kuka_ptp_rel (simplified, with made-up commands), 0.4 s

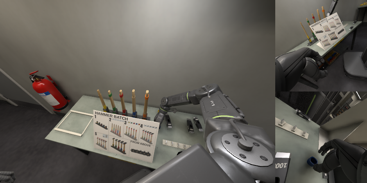R joints 66 56 -120 72 136 -57 -132, 365 -340 55, -1 0 -100, -49 87 0, 36, tips 12 15 105, 20 63 105, 5 63 106, -8 34 55, -18 33 50. L joints 16 90 -44 87 136 -67 -70, 341 443 236, -34 -18 -92, -57 82 4, 23, tips 13 -21 105, 20 -58 105, 5 -57 105, -8 -34 55, -18 -33 49. Torso joints 807. Base. Head -25 44. Camera 127 -34 761, 65 -31 -70, -43 -90 0

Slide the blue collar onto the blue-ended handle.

R: PTP_REL {A1 -0.82, A2 -0.66, A3 0.34, A4 -1.22, A5 0.38, A6 -0.07, A7 -0.64}
R: GRIP(35.3)
L: GRIP(23.5)
